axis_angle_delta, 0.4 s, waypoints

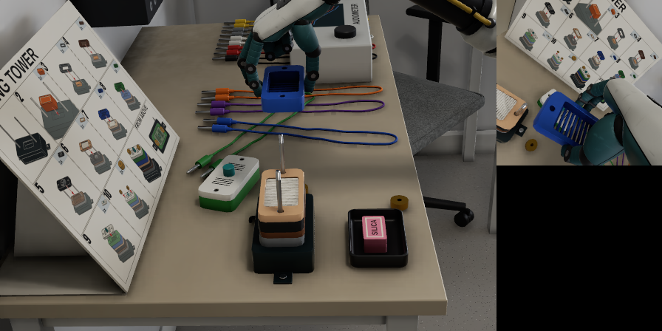R 554 -414 1032, 0 -3 -100, 99 -11 0, 53, tips 15 14 124, 24 81 125, 6 82 125, -10 42 56, -22 42 51. Base. Camera 599 523 1441, 1 -87 -50, -100 3 -8

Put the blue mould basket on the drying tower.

position: 1.6 12.3 -0.1; rotation: 0.32 0.91 0.28 0.3; gripper: 3.8; thumb: 0.1 2.0 -0.3; index: -0.1 -1.1 -0.1; middle: 0.0 -1.0 -0.2; ring: 0.0 0.0 0.1; little: 0.1 -0.1 0.1
base: 0.0 0.0 0.0
